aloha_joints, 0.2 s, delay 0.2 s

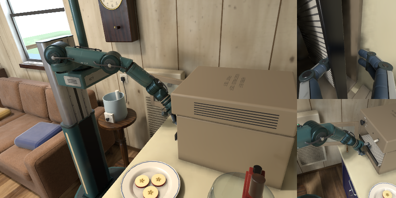R joints 76 -105 96 39 -78 20 -82, 617 59 991, 69 0 -72, -72 0 -69, 45, tips 0 -31 122, 10 29 124, -10 29 123. Torso joints 934. Camera 899 -704 1526, -48 76 -44, 87 49 -10
[1.335, -1.828, 1.675, 0.687, -1.357, 0.346, -1.432, 0.42, 0.000, -0.031, 0.122, 0.010, 0.029, 0.124, -0.010, 0.029, 0.123, 0.934]

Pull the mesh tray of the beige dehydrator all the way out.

[1.764, -2.270, 1.537, 0.927, -1.384, 0.319, -1.361, 0.41, 0.000, -0.029, 0.122, 0.010, 0.029, 0.124, -0.010, 0.029, 0.123, 0.934]
